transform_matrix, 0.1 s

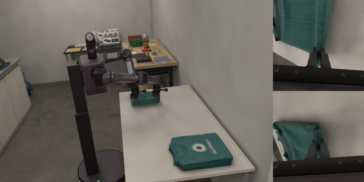R 579 32 56, 9 49 -87, -14 -86 -50, 8. L 388 61 55, 8 49 -87, -15 -85 -50, 8. Base. Camera -48 -1831 1048, 21 89 -41, 96 -27 -7
right matrix: 0.986 -0.140 0.087 0.579 -0.165 -0.855 0.491 0.032 0.005 -0.499 -0.867 0.056; gripper: 0.008
left matrix: 0.986 -0.146 0.083 0.388 -0.168 -0.854 0.492 0.061 -0.001 -0.498 -0.867 0.055; gripper: 0.008
base: 0.000 0.000 0.000

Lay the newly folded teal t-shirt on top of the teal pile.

right matrix: 0.986 -0.141 0.086 0.581 -0.165 -0.856 0.491 0.043 0.004 -0.498 -0.867 0.075; gripper: 0.006
left matrix: 0.986 -0.146 0.081 0.389 -0.167 -0.854 0.493 0.072 -0.003 -0.499 -0.866 0.075; gripper: 0.006
